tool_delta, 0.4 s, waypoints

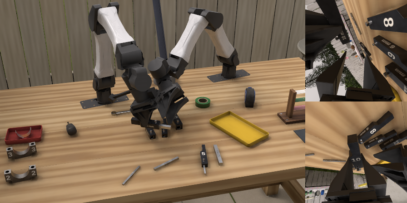R -37 759 1188, 44 89 -7, 33 -9 94, 25. L 36 768 1219, 25 28 -93, 48 79 37, 47. Camera 840, -1 50 87, 100 2 0

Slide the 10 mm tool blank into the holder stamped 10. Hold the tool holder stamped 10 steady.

R544444492518502513490 L521503502489526550500
